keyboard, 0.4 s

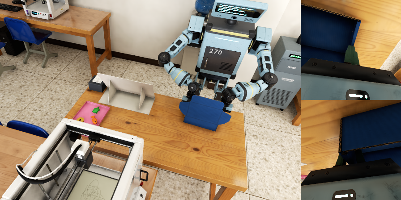R 344 1190 1124, -16 89 -42, 95 2 -32, 24. L 567 1129 1046, -2 100 0, 95 2 -32, 0. Base. Camera 1219, 4 69 72, 100 -6 0

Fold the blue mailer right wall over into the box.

R> d1 r40 s2 i16 e1 l5
